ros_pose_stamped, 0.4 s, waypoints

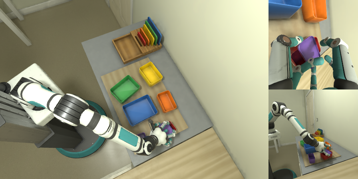R 460 -622 85, 73 -15 -67, 1 -97 23, 92, tips 0 -58 146, 43 -14 147, 27 37 147, -33 48 147, 17 6 113. Base. Camera 227 -546 1104, 26 23 -94, 71 -71 2
pose: {position: {x: 0.4603, y: -0.6219, z: 0.0852}, orientation: {x: 0.912, y: 0.053, z: 0.393, w: 0.104}}
gripper: {position: 0.0922}
thumb: {thumb_x: 0.0000, thumb_y: -0.0581, thumb_z: 0.1462}
index: {index_x: 0.0426, index_y: -0.0140, index_z: 0.1466}
middle: {middle_x: 0.0268, middle_y: 0.0368, middle_z: 0.1469}
ring: {ring_x: -0.0331, ring_y: 0.0484, ring_z: 0.1468}
little: {little_x: 0.0174, little_y: 0.0057, little_z: 0.1131}
base: {forward: 0.0000, left: 0.0000, turn_left: 0.000}

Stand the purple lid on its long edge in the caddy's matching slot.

pose: {position: {x: 0.4606, y: -0.6217, z: 0.0934}, orientation: {x: 0.911, y: 0.057, z: 0.394, w: 0.103}}
gripper: {position: 0.0781}
thumb: {thumb_x: 0.0000, thumb_y: -0.0441, thumb_z: 0.1451}
index: {index_x: 0.0424, index_y: -0.0140, index_z: 0.1467}
middle: {middle_x: 0.0266, middle_y: 0.0364, middle_z: 0.1469}
ring: {ring_x: -0.0284, ring_y: 0.0311, ring_z: 0.1448}
little: {little_x: 0.0176, little_y: 0.0057, little_z: 0.1136}
base: {forward: 0.0001, left: -0.0001, turn_left: 0.000}
